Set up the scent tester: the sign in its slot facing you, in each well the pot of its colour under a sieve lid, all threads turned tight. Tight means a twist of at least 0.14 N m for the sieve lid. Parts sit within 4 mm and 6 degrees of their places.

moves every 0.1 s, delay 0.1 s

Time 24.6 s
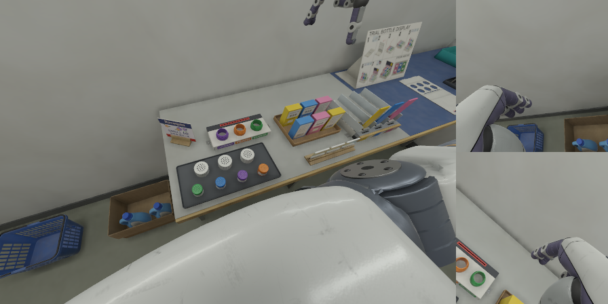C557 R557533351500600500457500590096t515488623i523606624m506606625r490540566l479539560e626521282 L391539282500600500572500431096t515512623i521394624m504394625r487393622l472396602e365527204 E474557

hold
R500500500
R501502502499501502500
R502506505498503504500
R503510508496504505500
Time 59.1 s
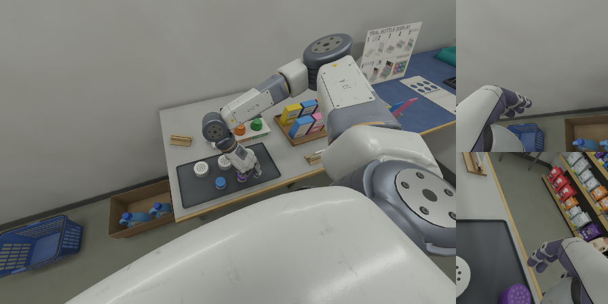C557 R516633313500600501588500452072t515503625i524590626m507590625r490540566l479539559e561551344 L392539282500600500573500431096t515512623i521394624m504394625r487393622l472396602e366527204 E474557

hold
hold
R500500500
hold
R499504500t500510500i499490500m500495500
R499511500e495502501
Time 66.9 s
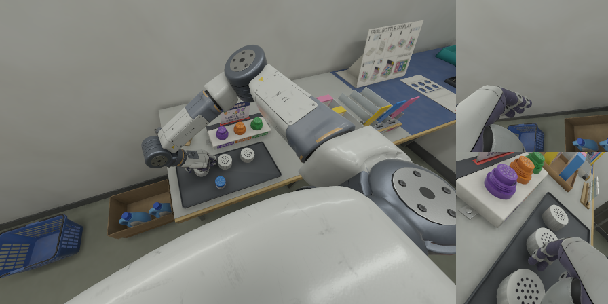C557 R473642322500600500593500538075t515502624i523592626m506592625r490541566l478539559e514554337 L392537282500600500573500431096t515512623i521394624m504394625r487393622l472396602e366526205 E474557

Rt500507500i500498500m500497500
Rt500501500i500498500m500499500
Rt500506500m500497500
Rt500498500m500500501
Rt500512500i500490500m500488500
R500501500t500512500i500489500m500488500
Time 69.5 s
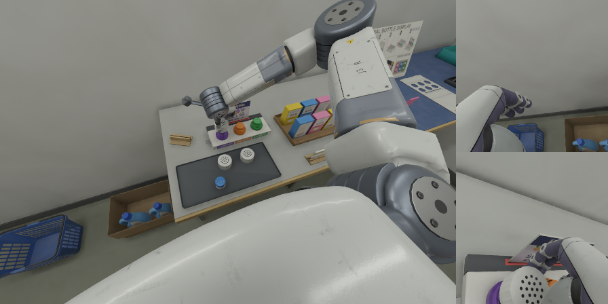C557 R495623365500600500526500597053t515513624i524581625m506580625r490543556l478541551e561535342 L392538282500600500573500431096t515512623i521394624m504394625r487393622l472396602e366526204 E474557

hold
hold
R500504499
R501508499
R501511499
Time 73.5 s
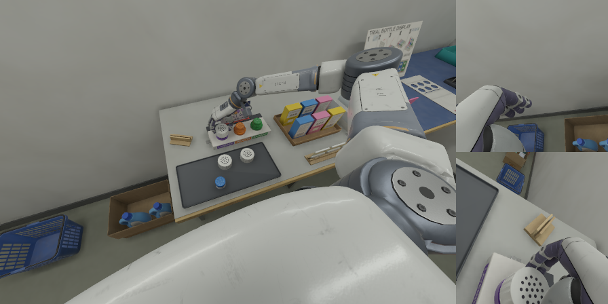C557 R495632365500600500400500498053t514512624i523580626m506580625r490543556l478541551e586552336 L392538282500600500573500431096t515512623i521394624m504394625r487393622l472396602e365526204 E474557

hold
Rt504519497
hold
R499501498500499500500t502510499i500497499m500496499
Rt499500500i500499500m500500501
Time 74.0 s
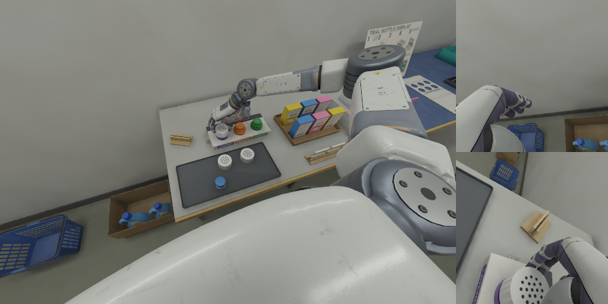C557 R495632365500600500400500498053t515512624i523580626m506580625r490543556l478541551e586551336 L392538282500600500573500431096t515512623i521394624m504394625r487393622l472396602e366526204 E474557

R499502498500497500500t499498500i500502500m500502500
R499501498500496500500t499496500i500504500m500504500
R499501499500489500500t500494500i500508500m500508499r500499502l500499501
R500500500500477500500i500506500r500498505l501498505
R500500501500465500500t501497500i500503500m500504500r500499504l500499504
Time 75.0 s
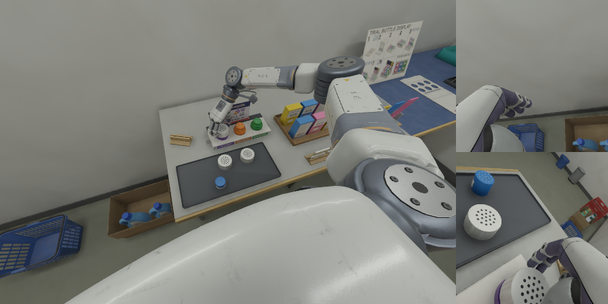C557 R495633365499600500442500418068t515505624i523588626m506588625r490541565l479539558e566560343 L392538282500600500573500431096t515512623i521394624m504394625r487393622l472396602e366526204 E474557

R500500500500446499500l500500501
R500500500500447499500
R501500500501448499500
R501500501501447499500e467491499
R501500501501447499500
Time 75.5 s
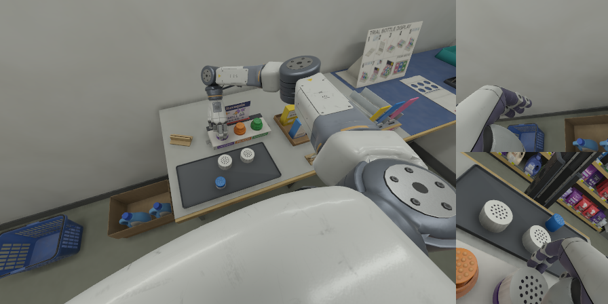C557 R495633365499600500540500409068t515505624i523588626m506588625r490541566l478539559e544559344 L392538282500600500573500431096t515512623i521394624m504394625r487393622l472396602e366526204 E474557

R500499501501447499500
R500500501500447500500
R500500501500448500500
R501500500500448500500
R500500500501448500500e505482502
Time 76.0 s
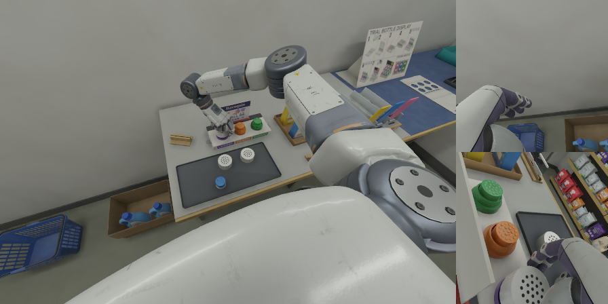C557 R495632365500600500595500470068t515505624i523588626m506588625r490541566l478539559e539553344 L392538282500600500573500431096t515512623i521394624m504394625r487393622l472396602e366526204 E474557

R500500500501448500500
R500500500500447500500
R501500500500447499500
R500500501500448500500
R500500500500452500500e523481499
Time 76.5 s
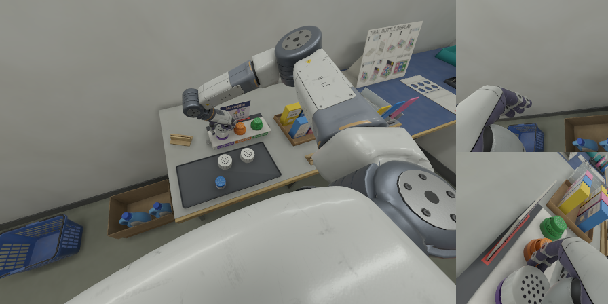C557 R495632365500600500575500566068t515505624i523588626m506588625r490541566l478539559e547544345 L392538282500600500573500431096t515512623i521394624m504394625r487393622l472396602e366526204 E474557

R500500500500457500500
R500500500500467500500e527499499
R500500500500477500500e525507499
R500500500500487500500
R500500500500494500500
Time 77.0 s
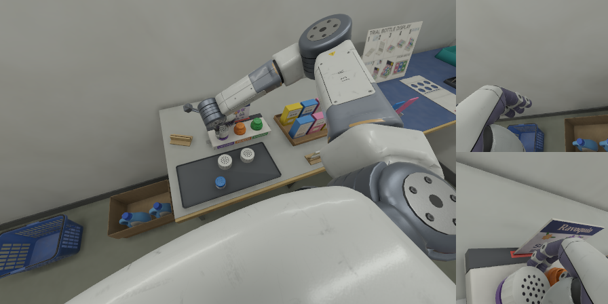C557 R495632365500600500532500595068t515505624i523588626m506588625r490541566l478539559e558542344 L391538282500600500573500431096t515512623i521394624m504394625r487393622l472396602e366526205 E474557

hold
R500500500
hold
Rt500507500i500495500m500494500
R501500501500501500500t500513500i500489500m500488500
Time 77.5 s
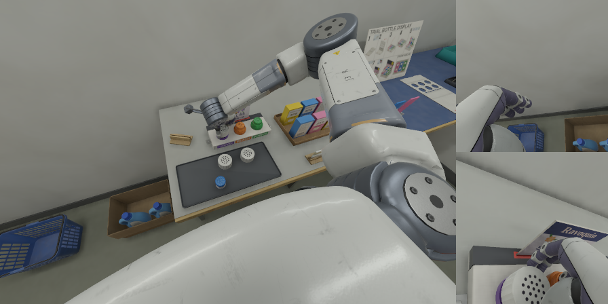C557 R495631365500600500529500596065t515507624i523587626m506587626r490541566l478539559e559541344 L392537282500600500573500431096t515512623i521394624m504394625r487393622l472396602e366526205 E474557

R500500501500503500500t500513500i500489500m500488500
R500500500500507500500t500501500i500488500m500489500
R500500500500512500500t501506500i500499500m500498499r500500499
R500501499500524500500t501514499i499498499m500496498r500500497l501501498
R499501498500537500500t502521498i499496499m500495498
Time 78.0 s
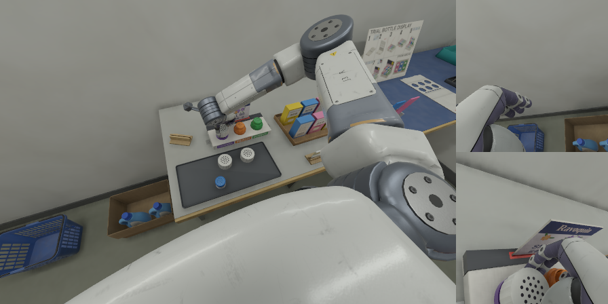C557 R495632365500600500553500585054t515512624i524581626m507581625r490541564l479539558e555543344 L392537282500600500573500431096t515512623i521394624m504394625r487393622l472396602e366526205 E474557

R499500499500548500500i499494499m500493498r500500497l501501497
R500500500500554500500t501519497i499491499m499490498r500500497
R500500500500556500500i499490499l500500498
R501501500500556500500r500500497l500500498e477515499
R501501500500556500500m500490498l500500498e481508498
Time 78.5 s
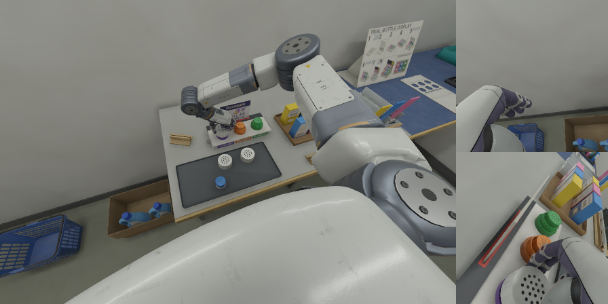C557 R495632365500600500599500515053t515513624i524581625m506580625r490541561l479540555e542551344 L392537282500600500573500431096t515512623i521394624m504394625r487393622l472396602e366526205 E474557

R500500499500555500500
R500500499500556500500i499492499r500501497l500501498
R500500499500556500500
R500500499500556500500
R500500499500556500500r500501498l500501498e516509501
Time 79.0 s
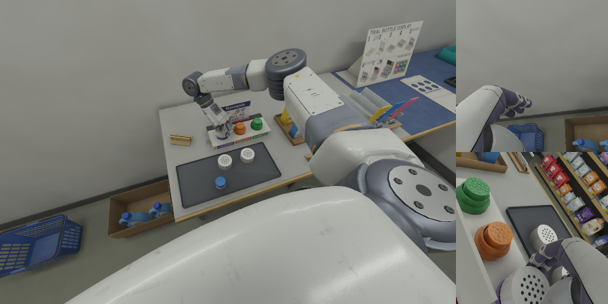C557 R495633365500600500559500419053t516512624i524580625m506580625r490542557l478541552e540558344 L392538282500600500573500431096t515512623i521394624m504394625r487393622l472396602e366526204 E474557

R500500499500557500500
R500500499500557500500
R500500499500556501500
R500500499500555501500
R500500499500557501500
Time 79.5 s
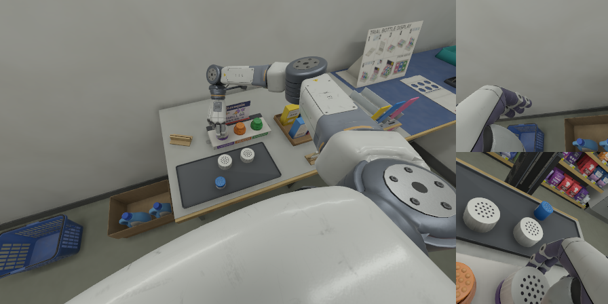C557 R495633365500600500463500407053t515512624i524580625m506580625r490542556l478542551e558561343 L392538282500600500573500431096t515512623i521394624m504394625r487393622l472396602e366526204 E474557

R499500499501557500500
R499500499501556500500
R499500499501555501500
R499500499500549501500
R499500499500541501500
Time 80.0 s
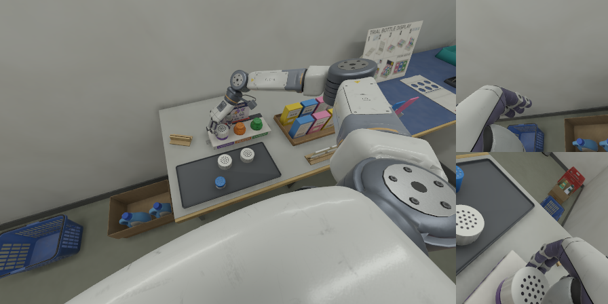C557 R495633365500600500405500468053t515512624i523580625m506580625r490542556l478542551e582558338 L391538282500600500573500431096t515512623i521394624m504394625r487393622l472396602e365526204 E474557

R499500499500528501500
R499500499500518501500
R499500499500510500500
hold
hold
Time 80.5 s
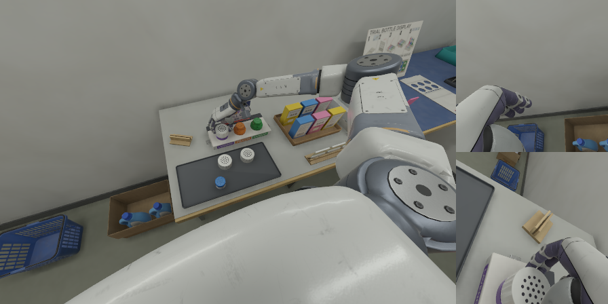C557 R495633365500600499400500499053t514512624i523580625m506580625r490542556l478542551e587555335 L392538282500600500573500431096t515512623i521394624m504394625r487393622l472396602e366526204 E474557

hold
R499500499501498500500t501510499i500496500m500496499
Rt499500500i500499500m500499500
R499500499500496500500t500498500i500502500m500502500
R499500499500493500500t500496500i500504500m500504500
R500500500500483500500t501495500i500508500m500508500r500499502l500499501
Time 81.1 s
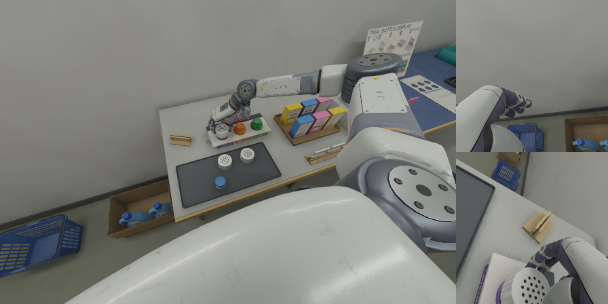C557 R494633365499600500400499493059t514508624i523581625m506582625r490542556l478542551e587556336 L392538282500600500573500431096t515512623i521394624m504394625r487393622l472396602e366526204 E474557

R500500501500472499500r500497503l501497503
R500501500500460499500t501498500r500499506l501498505
R500500500500452500500t501500500i500501500r500499504
R500500500500448501500r500500503l500500502
R500500500500447500500t500501500r500500502l500500502
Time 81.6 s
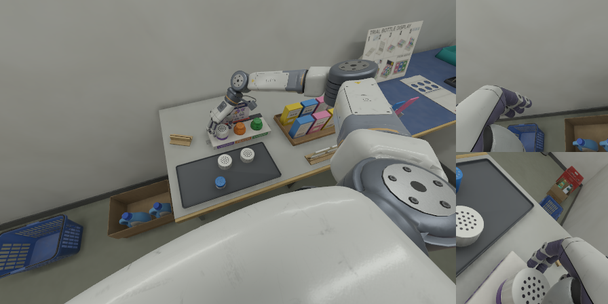C557 R495633365500600500428500431068t515505624i524588625m506588625r491540562l479539556e573561340 L392538282500600500573500431096t515512623i521394624m504394625r487393622l472396602e366526204 E474557

R500500500500448500500
R500499500500448499500r500500502l500500502
R500500500500448499500r500500502l500500502
R500500501501447499500e454493503
R500500501501448499500r499500502l500500502
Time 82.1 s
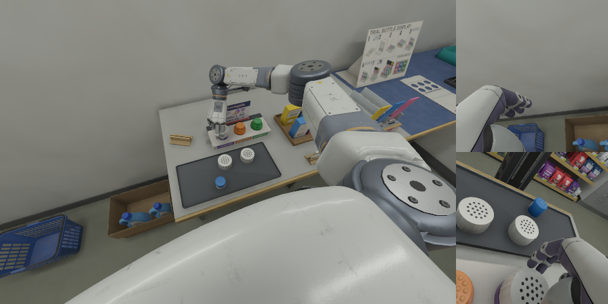C557 R495633364499600499503499400068t515505624i524588625m506588625r491540564l478539558e550562344 L392538282500600500573500431096t515512623i521394624m504394625r487393622l472396602e366526204 E474557

R500499501501447499500
R501500501501448499500r500500501
R501500501501448500500e483481500
R500500501500447500500
R501500501500448499500
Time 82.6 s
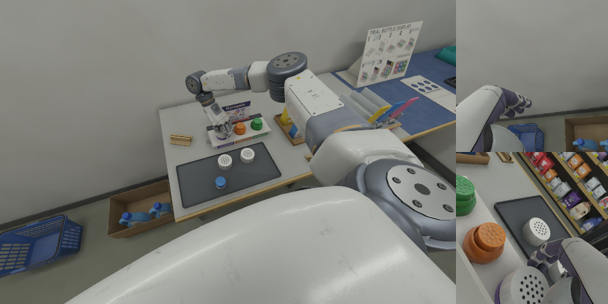C557 R495633365500600500587500451068t515505624i524588625m506588625r490540566l478539560e539555344 L392538282500600500573500431096t515512623i521394624m504394625r487393622l472396602e366526204 E474557

R500500500500448499500
R500500500500449500500e505482501
R500500500500449500500
R500500500500448500500e517484501
R501500500500448500500
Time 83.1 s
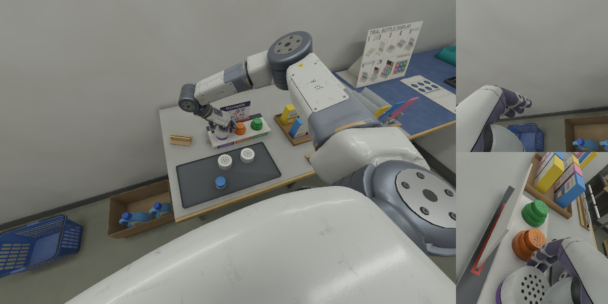C557 R495633365500600500595500531068t515505624i524588625m506588625r490540566l478539560e542546345 L392538282500600500573500431096t515512623i521394624m504394625r487393622l472396602e366527205 E474557

R500500500500449500500
R500499500500455500500
R500500500500462500500
R500500500500472500500
R500500500500481500500e518502500
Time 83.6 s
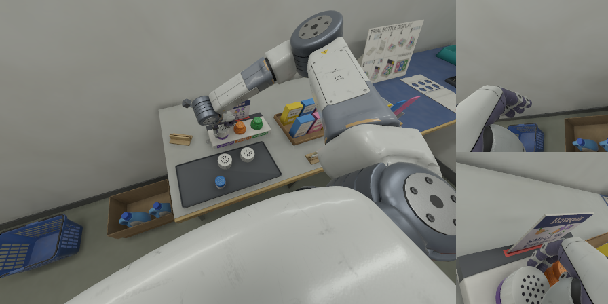C557 R495632365501600500544500590068t515505624i524588625m506588625r490540566l478539560e554539344 L392537282500600500573500431096t515512623i521394624m504394625r487393622l472396602e366526205 E474557

R500500500500491501500
hold
R500501500500500500500
hold
hold
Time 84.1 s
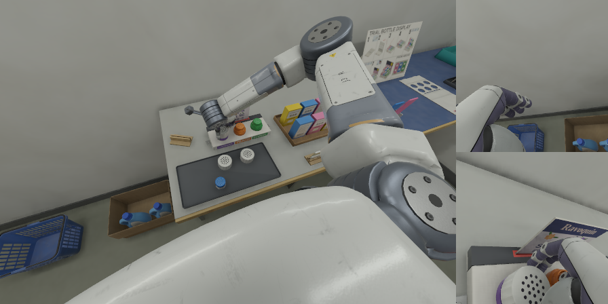C557 R495634365500600500532500595068t515505624i524588625m506588625r490540566l478539560e557542344 L392539282500600500573500431096t515512623i521394624m504394625r487393622l472396602e366527204 E474557

Rt500513500i500488500m500488500
R501500500500501500500
R501500500500502500500t500512500i500488500m500488500
R500500500500504500500t500502500i500499500m500499499
R500500499500508500500t501509499i499497499m500497498r500500498l501500498
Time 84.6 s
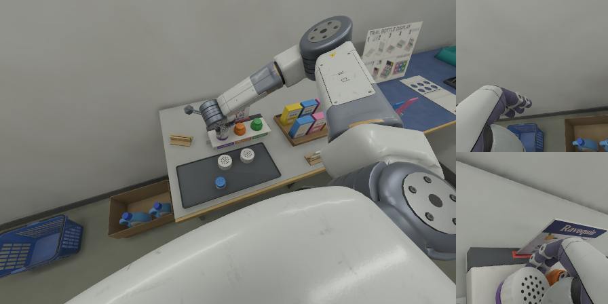C557 R495633365500600500534499594054t515511625i524580626m506580626r490540566l478539560e557542344 L392539282500600500573500431096t515512623i521394624m504394625r487393622l472396602e366527204 E474557

R500501499500515500500t501517498i499494499m500493498r500500497
R500500500500528500500t501518498i499492499m500491498l501500497
R500500500500540500500t501518497i499490499m500490498r500500497l501500497
R500500500500548500500r500500497
R500500500500551500500r500500497l501500498
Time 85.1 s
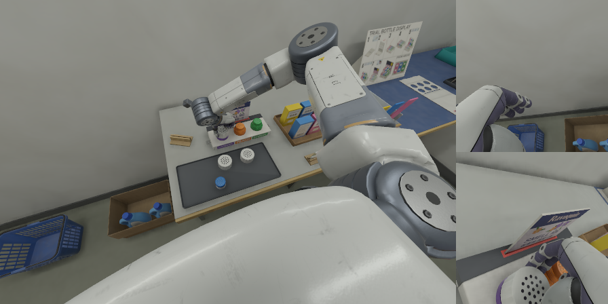C557 R495634365500600500578500562053t515513624i524580625m506581625r490540562l479539556e548548345 L392539282500600500573500431096t515512623i521394624m504394625r487393622l472396602e366527204 E474557

R500500500500552500500t501518498r500500497l500500498
R500500499500552500500
R501500499500552500500r500501497l500500498e484507498
R500500499500551500500e487502498
R500500499500551500500
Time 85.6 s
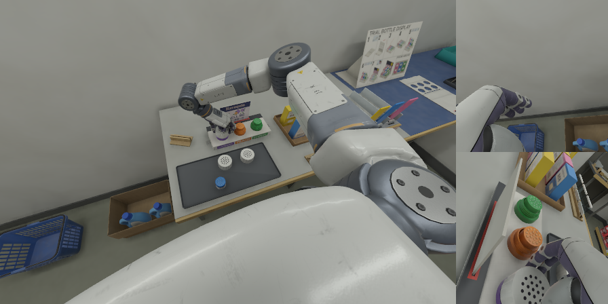C557 R495634365500600500599500484053t516513624i524580625m506581625r491540558l479539553e539554344 L392539282500600500573500431096t515512623i521394624m504394625r487393622l472396602e366527204 E474557

R500500499500551500500r499501499l500501499
R500500499499552500500
R500500499500552500500
R500500499500551500500r500501499l500501499
R500500499500552500500
